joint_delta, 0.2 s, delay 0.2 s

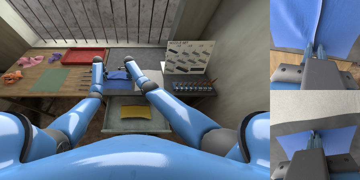R joints -25 55 34 1 -88 115, 656 51 854, 0 1 -100, -100 0 0, 3. L joints 7 40 62 0 -102 -97, 656 287 854, 0 0 -100, -100 0 0, 17. Torso joints 636. Base. Head 0 58. Camera 97 0 1548, 53 0 -85, 0 -100 0

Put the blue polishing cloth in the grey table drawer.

R500507481500511499499 L500502487500511501491
